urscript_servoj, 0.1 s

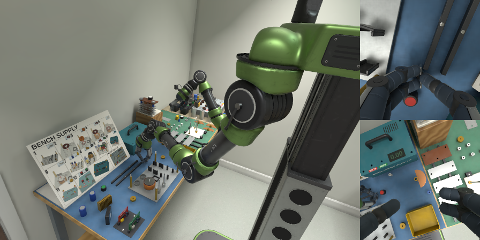R joints 17 12 128 47 -110 110, 532 -270 1064, 37 -4 -93, -27 -96 -6, 52, tips 0 -36 132, 12 34 133, -12 34 133. L joints -31 21 74 -29 -66 -132, 594 -31 824, 0 0 -100, 98 21 0, 0, tips 0 9 145, 12 -8 147, -12 -6 147. Torso joints 648. Base. Camera 67 709 1556, 36 -81 -46, -89 -44 9
servoj([0.2963, 0.2036, 2.2369, 0.8271, -1.9141, 1.9237]) # right
rq_move(149) # right
set_thumb([0.000, -0.036, 0.132]) # right
set_index([0.012, 0.034, 0.133]) # right
set_middle([-0.012, 0.034, 0.133]) # right
servoj([-0.5421, 0.3721, 1.2906, -0.5015, -1.1582, -2.3067]) # left
rq_move(255) # left
set_thumb([0.000, 0.009, 0.145]) # left
set_index([0.012, -0.008, 0.147]) # left
set_middle([-0.012, -0.006, 0.147]) # left
set_torso([0.648])
set_base([0.000, 0.000, 0.0000])

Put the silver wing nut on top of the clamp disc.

rq_move(148) # right
set_index([0.012, 0.035, 0.134]) # right
set_middle([-0.012, 0.034, 0.134]) # right
servoj([-0.5423, 0.3724, 1.3020, -0.4992, -1.1685, -2.3126]) # left
set_thumb([0.000, 0.005, 0.144]) # left
set_index([0.012, -0.006, 0.146]) # left
set_middle([-0.012, -0.002, 0.145]) # left
set_base([0.000, 0.000, 0.0001])
